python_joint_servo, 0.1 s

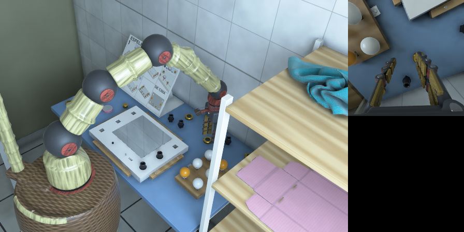R joints 34 43 17 78 0 42 12, 597 -378 88, 0 0 -100, 72 69 0, 52. Torso joints 296. Base. Camera -645 -665 1307, 70 27 -66, 40 -92 5
arm.servo_j([0.591, 0.745, 0.299, 1.360, 0.008, 0.732, 0.209])
arm.gripper.move(0.052)
torso.move(0.296)
base.move(0.000, 0.000, 0.000)

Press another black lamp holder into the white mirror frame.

arm.servo_j([0.590, 0.757, 0.293, 1.343, 0.000, 0.734, 0.187])
